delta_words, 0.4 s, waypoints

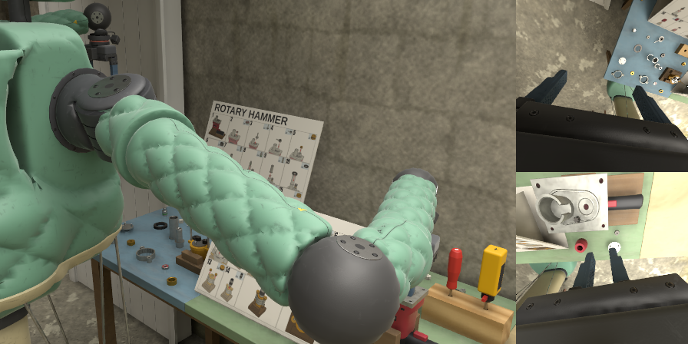R 299 558 946, -1 100 0, 85 1 -53, 25. L -515 282 1774, 0 100 0, 81 0 -59, 110. Base. Camera 762, 0 32 95, 100 -1 0

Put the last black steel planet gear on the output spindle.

R right 21 down 93 near 39 cw 9 L right 0 B500500500
